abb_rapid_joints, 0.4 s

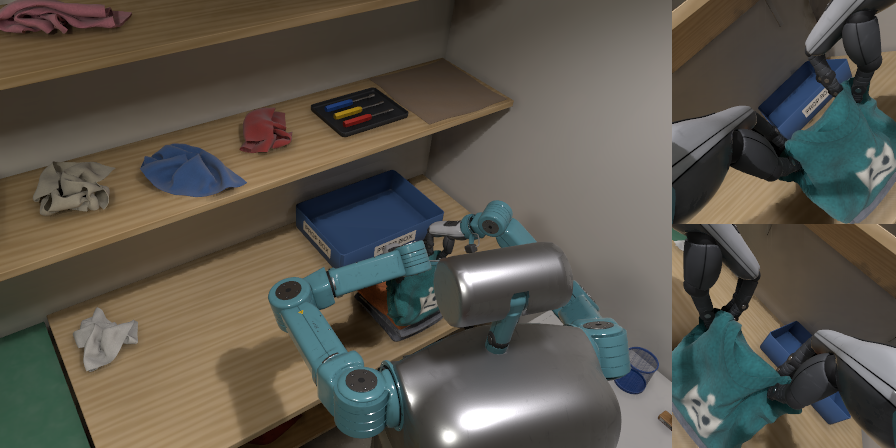R joints 57 28 -34 103 54 -84 14, 545 -117 214, 2 15 -99, 83 55 10, 4, tips 16 32 125, 22 51 126, 9 53 126. L joints 84 16 -77 110 39 -99 90, 498 3 214, 10 -10 -99, -99 -11 -9, 1, tips 18 -36 125, 20 -56 126, 4 -50 126. Torso joints 333. Base. Camera -502 474 1311, 73 -22 -65, -26 -97 4
T_ROB_R: MoveAbsJ [57.5,28.4,-33.8,103.5,54.0,-83.7,14.5], vmax, fine, tool0;
T_ROB_R: g_MoveTo 4.4;
T_ROB_R: Set_thumb [15.7,32.4,125.1];
T_ROB_R: Set_index [21.7,50.6,125.7];
T_ROB_R: Set_middle [8.8,53.1,126.2];
T_ROB_L: MoveAbsJ [84.4,16.5,-76.9,109.7,39.3,-99.2,90.4], vmax, fine, tool0;
T_ROB_L: g_MoveTo 1.5;
T_ROB_L: Set_thumb [17.7,-36.3,125.2];
T_ROB_L: Set_index [20.5,-55.5,126.0];
T_ROB_L: Set_middle [4.5,-50.0,126.0];
Set_torso [332.9];
Set_base [0.0,0.0,0.0];

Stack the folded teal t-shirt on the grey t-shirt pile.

T_ROB_R: MoveAbsJ [58.9,25.3,-35.7,95.7,52.9,-81.3,11.3], vmax, fine, tool0;
T_ROB_R: g_MoveTo 0.0;
T_ROB_R: Set_thumb [19.6,71.6,106.7];
T_ROB_R: Set_index [18.2,25.3,112.6];
T_ROB_R: Set_middle [5.4,39.1,118.3];
T_ROB_L: MoveAbsJ [82.8,17.8,-76.9,104.9,38.9,-94.0,86.8], vmax, fine, tool0;
T_ROB_L: g_MoveTo 0.0;
T_ROB_L: Set_thumb [17.0,-55.6,118.1];
T_ROB_L: Set_index [19.9,-42.5,120.8];
T_ROB_L: Set_middle [4.8,-42.6,121.9];
